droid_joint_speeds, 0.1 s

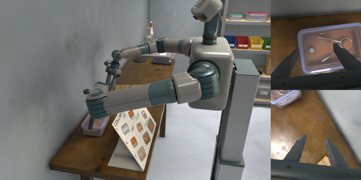R joints 70 55 -80 86 -93 65 -23, 694 -362 129, 21 27 -94, 78 -62 0, 56. L joints 78 16 -99 89 -120 68 84, 681 -11 82, 31 -10 -94, 3 -99 12, 101. Torso joints 911. Base. Camera 141 1138 907, 21 -87 -44, -97 -22 -2

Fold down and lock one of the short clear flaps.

[0.00, 0.00, 0.00, -0.02, 0.01, 0.00, -0.02, 0.57, 0.17, -0.54, -0.07, -0.43, 0.19, 0.34, -0.01, 0.12, -0.002, 0.000, 0.000, 0.00]
